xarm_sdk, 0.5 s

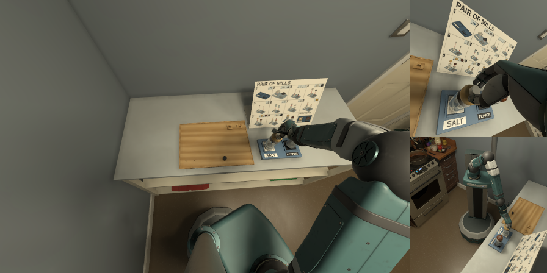R 495 391 183, -5 11 -99, 85 52 2, 27, tips 15 26 125, 24 67 126, 7 68 125. Base. Head 62 62. Camera -29 230 885, 22 42 -88, 88 -47 0
arm.set_servo_cartesian([494.6, 391.3, 182.8, 179.1, -6.6, 121.5])
arm.set_gripper_position(237)
arm.move_thumb(14.8, 25.5, 124.9)
arm.move_index(24.2, 66.6, 125.5)
arm.move_middle(6.7, 67.9, 125.2)
base.move(0.0, 0.0, 0.0)
head.move(62.0, 61.9)

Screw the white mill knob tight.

arm.set_servo_cartesian([490.9, 393.4, 182.1, 180.0, 25.7, 163.1])
arm.set_gripper_position(262)
arm.move_thumb(14.7, 24.2, 123.9)
arm.move_index(24.3, 68.4, 125.6)
arm.move_middle(6.7, 68.6, 125.2)
